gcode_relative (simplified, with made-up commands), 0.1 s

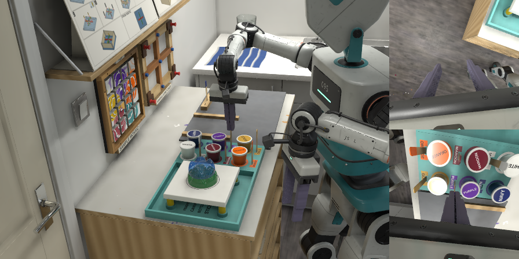R 404 -204 123, -7 -13 -99, 89 -46 0, 1. L 383 359 176, 10 0 -100, 0 -100 0, 64. Base. Camera 758 1278 953, -13 -87 -48, -98 18 -6

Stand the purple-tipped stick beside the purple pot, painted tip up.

T1 G91 G1 X0.0 Y0.0 Z-2.4 A0.0 B0.0 C0.0 S0.0
